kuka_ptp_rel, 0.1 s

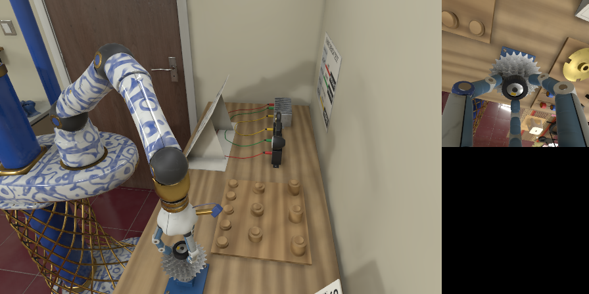R joints 24 48 -32 79 27 60 52, 455 -384 961, 0 0 -100, -39 -92 0, 53, tips 0 -34 146, 30 17 147, -30 17 147. Torso joints 585. Base. Camera 572 -838 1553, -2 84 -55, 100 0 -3

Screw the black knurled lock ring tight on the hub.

PTP_REL {A1 0.13, A2 -0.04, A3 0.15, A4 -0.09, A5 -0.19, A6 0.11, A7 -0.94}
